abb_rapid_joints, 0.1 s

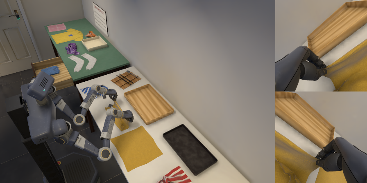R joints 38 62 -69 97 30 -77 43, 594 -146 892, 17 1 -98, 98 5 18, 0, tips 15 41 125, 23 52 126, 4 51 125, -12 47 122, -28 49 109. L joints -53 61 69 97 -35 -72 -35, 594 132 892, 18 -1 -98, -98 5 -18, 0, tips 16 -39 125, 21 -52 126, 5 -47 125, -13 -47 122, -28 -49 109. Torso joints 486. Base. Camera 112 -1120 2159, 38 65 -66, 87 -50 0
T_ROB_R: MoveAbsJ [38.2,62.0,-69.4,97.0,30.1,-76.6,43.1], vmax, fine, tool0;
T_ROB_R: g_MoveTo 0.0;
T_ROB_R: Set_thumb [15.3,41.4,124.8];
T_ROB_R: Set_index [22.8,51.9,126.1];
T_ROB_R: Set_middle [4.1,51.0,125.3];
T_ROB_R: Set_ring [-12.5,46.9,121.9];
T_ROB_R: Set_little [-27.6,49.2,109.1];
T_ROB_L: MoveAbsJ [-52.9,61.2,68.6,96.8,-34.8,-72.2,-34.6], vmax, fine, tool0;
T_ROB_L: g_MoveTo 0.0;
T_ROB_L: Set_thumb [16.2,-39.2,125.1];
T_ROB_L: Set_index [21.0,-51.5,126.0];
T_ROB_L: Set_middle [5.2,-47.2,124.7];
T_ROB_L: Set_ring [-13.0,-46.5,121.7];
T_ROB_L: Set_little [-28.1,-49.0,109.4];
Set_torso [485.7];
Set_base [0.0,0.0,0.0];

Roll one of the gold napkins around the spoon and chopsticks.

T_ROB_R: MoveAbsJ [41.6,61.0,-71.3,104.1,27.8,-78.1,45.7], vmax, fine, tool0;
T_ROB_R: Set_thumb [19.6,77.8,105.1];
T_ROB_R: Set_index [18.1,29.5,115.0];
T_ROB_R: Set_middle [4.9,40.7,119.6];
T_ROB_R: Set_ring [-12.5,46.8,121.9];
T_ROB_R: Set_little [-27.7,49.9,109.1];
T_ROB_L: MoveAbsJ [-56.5,59.4,69.2,103.5,-33.1,-74.0,-35.7], vmax, fine, tool0;
T_ROB_L: Set_thumb [19.7,-76.5,105.5];
T_ROB_L: Set_index [19.0,-29.3,115.5];
T_ROB_L: Set_middle [4.6,-38.9,119.9];
T_ROB_L: Set_little [-28.0,-49.0,109.4];
Set_base [-0.2,-0.3,0.0];
